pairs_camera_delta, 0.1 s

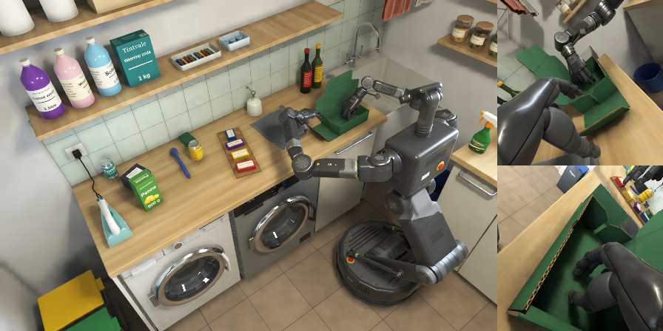R 602 -287 2146, 4 65 76, -82 45 -35, 23, tips 15 27 125, 23 65 125, 6 66 125, -10 40 66, -22 39 59. L 347 -222 1960, 35 44 82, -74 67 -4, 90, tips 15 5 125, 24 -99 125, 6 -102 125, -10 -40 66, -21 -39 59. Base. Camera 1401, -8 -69 -72

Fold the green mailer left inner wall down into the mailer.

R: position x=+2 y=+6 z=+7 rotation rx=+0.3 ry=+0.5 rz=-0.5 grip=+6 thumb thumb_x=+0 thumb_y=-1 thumb_z=-1 index index_x=+1 index_y=+10 index_z=+1 middle middle_x=+0 middle_y=+0 middle_z=+0 ring ring_x=+0 ring_y=+0 ring_z=+0 little little_x=+0 little_y=+0 little_z=+0 | L: position x=+4 y=+3 z=+8 rotation rx=-0.2 ry=+0.1 rz=+0.1 grip=-20 thumb thumb_x=+0 thumb_y=-11 thumb_z=+0 index index_x=+0 index_y=+12 index_z=+0 middle middle_x=+0 middle_y=+12 middle_z=+0 ring ring_x=+0 ring_y=+0 ring_z=-1 little little_x=+0 little_y=+0 little_z=+0 | base forward=+0 left=+0 turn_left=+0.0
